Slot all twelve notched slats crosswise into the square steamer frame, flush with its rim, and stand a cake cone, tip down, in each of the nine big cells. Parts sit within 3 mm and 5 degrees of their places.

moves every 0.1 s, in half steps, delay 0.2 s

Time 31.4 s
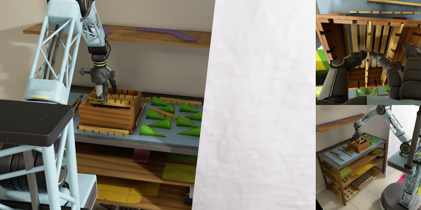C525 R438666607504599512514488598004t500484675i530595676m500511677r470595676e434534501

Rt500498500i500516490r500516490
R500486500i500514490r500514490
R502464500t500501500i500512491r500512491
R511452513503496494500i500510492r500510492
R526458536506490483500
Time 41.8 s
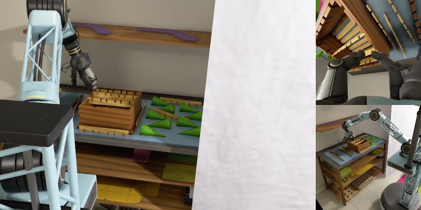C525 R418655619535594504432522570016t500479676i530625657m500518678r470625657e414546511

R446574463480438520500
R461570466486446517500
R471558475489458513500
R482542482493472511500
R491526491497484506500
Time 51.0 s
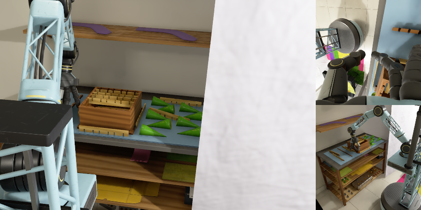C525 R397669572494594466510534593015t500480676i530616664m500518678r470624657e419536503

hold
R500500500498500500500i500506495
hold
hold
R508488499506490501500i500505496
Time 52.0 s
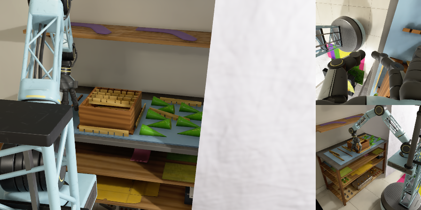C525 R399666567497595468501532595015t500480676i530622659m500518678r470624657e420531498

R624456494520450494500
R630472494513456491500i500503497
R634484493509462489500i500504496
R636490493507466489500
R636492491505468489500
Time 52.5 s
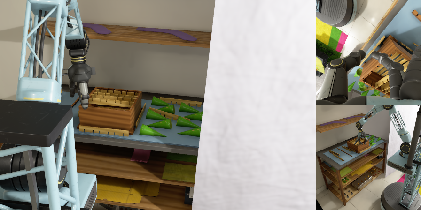C525 R427653566510599490458513590015t500480676i530622660m500518678r470624657e429516480

R636496491501468490500
R634498493499470490500
R636500493499470490500
R636502493497470490500
R636506493495468488500
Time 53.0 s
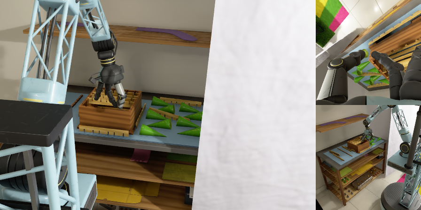C525 R464651564520598498433515573015t500480676i530621660m500518678r470624657e440514474

R632510497493466489500
R625514500491464491500
R597526511487462489500
R566542522483462488500
R525560530481466486500
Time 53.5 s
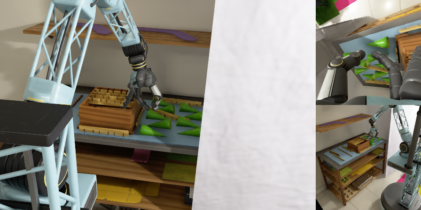C525 R499653563528596500416524548015t500480676i530621660m500518678r470624657e453517475

R497570530483472486500
R482560526487478487500
R484540518491486491500
R493518507496494496500
R496506502
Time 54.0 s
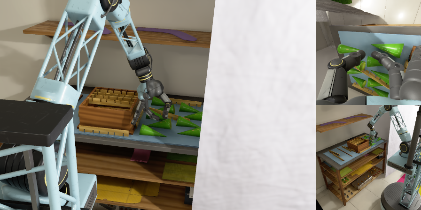C525 R507668569538592494409539518015t500480676i530621660m500518678r470624657e456527490

hold
R498500500
Rr500499501
hold
R502510502r500501500
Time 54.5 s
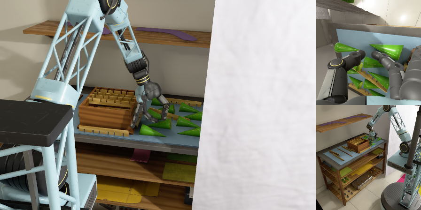C525 R506670570540591493410541514015t500480676i530621660m500518678r470624657e455529492

R504530504
R507542505500498498500
R505538506
R501524510502500500500
R504510518
R505502528
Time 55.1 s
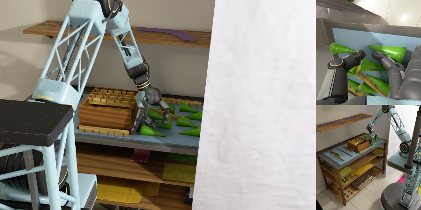C525 R507677571541591493410541513015t500480676i530621660m500518678r470625657e455533496

R505500532
R505500534
R505500534
R505500534
R505500536
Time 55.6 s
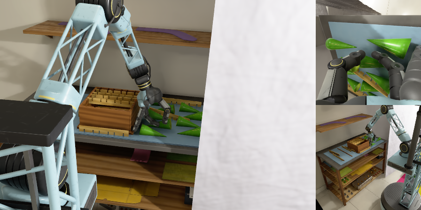C525 R508679578540591494410541514015t500480676i530621660m500518678r470625657e457537500

R505498536
R505500534
R505500534
R505500534
R505500534
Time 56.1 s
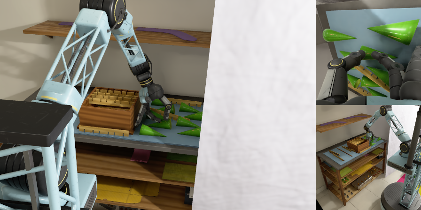C525 R510679588540591494410541514015t500480676i530621660m500518678r470625657e458543505

R505500534
R505498534
R505500534
R505500534
R505500534
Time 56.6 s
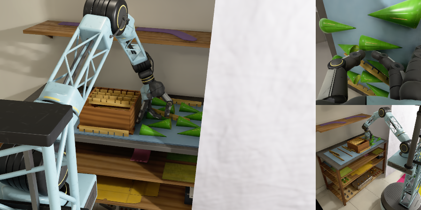C525 R511678597540591494410541514015t500480676i530621660m500518678r470625657e460549509

R505500534
R505500532
R505500530
R505500530
R505500530
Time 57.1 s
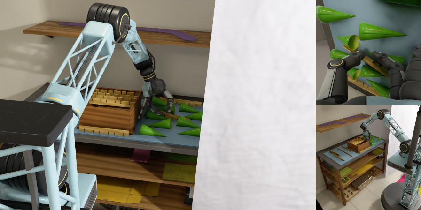C525 R513679606540591494410541514015t500480676i530621660m500518678r470625657e461555514

R505500528
R504498522
R504500518
R501500512
hold
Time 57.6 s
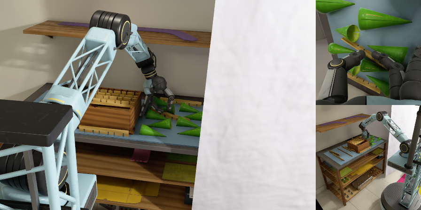C525 R514679613540591494410541514015t500480676i530621660m500518678r470625657e462562518

R500500500
hold
hold
R500474496
R504446498502500502500
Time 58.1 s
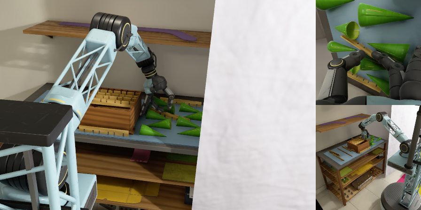C525 R514679615541591494410541514015t500480676i530621660m500518678r470625657e462563518

R519430510511502513500
R535436531520504524500
R539446552532506535500
R523456570538506543500
R496476583544506542500
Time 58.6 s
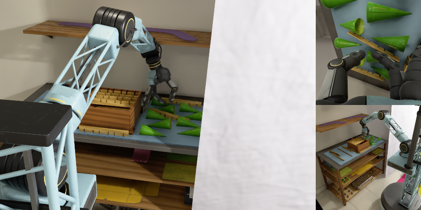C525 R517666617533594500407532518015t500480676i530621660m500518678r470625657e467558513

R472502589546506538500
R449528595541500526500
R437544600538494514500
R428556603535490505500
R427556601532488497500
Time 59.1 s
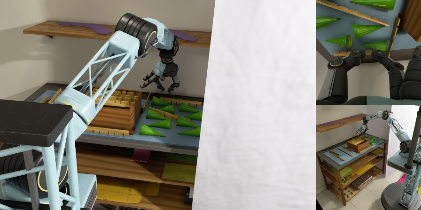C525 R514663640502594534404493527015t500480676i530621660m500518678r470625657e483564509

R435548597525486492500
R443538592521486490500
R461524570517488490500
R474512547511492493500
R488504523
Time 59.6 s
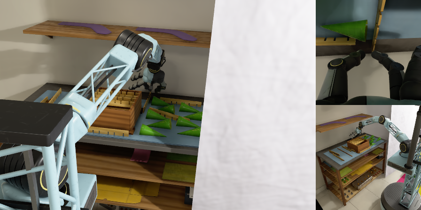C525 R497675666499584555401490514015t500480676i530621660m500518678r470625657e479580520

hold
hold
R500498500502500500500
hold
hold
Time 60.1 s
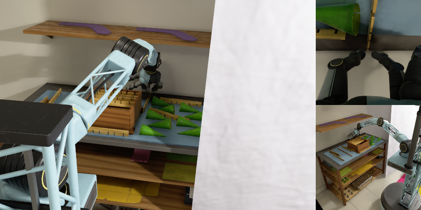C525 R494677672500581559401493510015t500480676i530621660m500518678r470625657e476586523

R498524498
R494548497502498500500
R494556499
R498544498
R500524500
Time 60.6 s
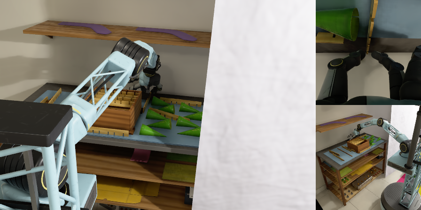C525 R493682672499581559401493509015t500480676i530621660m500518678r470625657e477587523

hold
R500498500
hold
Rt500501500i500503497m500498500
Rt500504500m500495500
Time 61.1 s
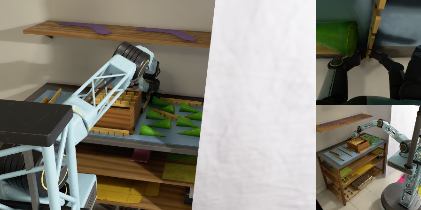C525 R492688672499580560401493509015t500480676i530621660m500518678r470625657e477591524

hold
Rt500504500i500504496m500495500
Rt500504500m500495500
Rt500504500m500495500
Rt500504500m500495500
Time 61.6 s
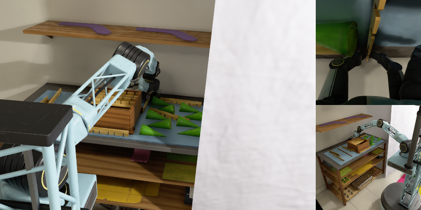C525 R492688672499580560401493509007t500483676i530620661m500513678r470625657e477590524

Rt500502499m500496498r500499501
Rt500506497i500502499m500488494r500496504
Rt500511494i500498502m500481490r500493506
Rt500512494i500494505m500481490r500491507
Rt500512495i500492506m500481491r500490508
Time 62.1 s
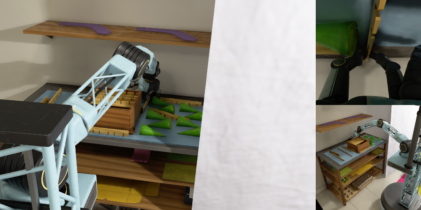C525 R492688672499580560401493509001t500486676i530620661m500510678r470624658e477590524

R500496500i500491506r500493505
R500472500i500494505r500497502
R502444496i500492505r500498501
R511418473500500496500i500492505r500497502
R521410448495500492500r500496503
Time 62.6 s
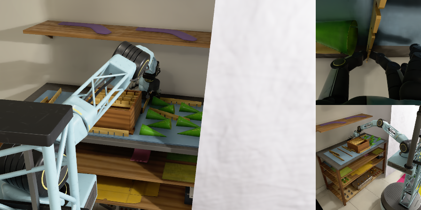C525 R492686672499580560401493509000t500487675i530610668m500509677r470609669e477589524

R519408424489506491500i500495503r500495503e509390445
R507418409483514494500i500496502r500499501e508394439
R493434406482526496500e481398448
R479446410482536498500r500500499e444406463
R464458415482546500500i500498501r500501499
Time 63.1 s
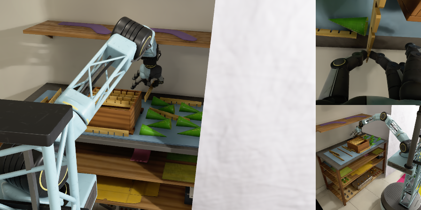C525 R496664657507583555401499514000t500487675i530601674m500509677r470604672e479564512

R454470418486554501500i500498501r500500499
R450480422490558499500r500496502
R449490429496558496500
R450494435497556494500i500499500r500493503
R450498437501554494500
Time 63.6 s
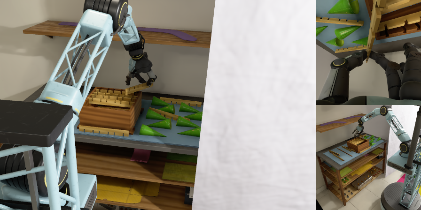C525 R488654634526589538415502553000t500487675i530598675m500509677r470604672e458542504

R450500439505552491500i500498500r500496502
R450500437507552489500i500497501r500496502
R448500437509552489500
R446498437513552489500
R444498435519554490500
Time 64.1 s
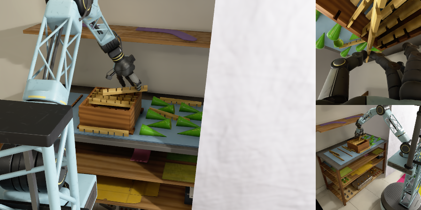C525 R476653617546585524450503587000t500487675i530595676m500509677r470597675e431534501

R443498433521556490500
R450502439521550492500
R459508452518540496500
R475518468512526499500
R489526485506514499500
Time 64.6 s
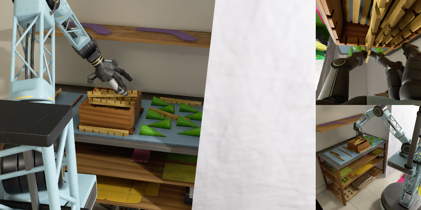C525 R463652599562578513495488599000t500487675i530594676m500509677r470594677e409531496

R496520496
R498508500
hold
hold
R504502502500500502500
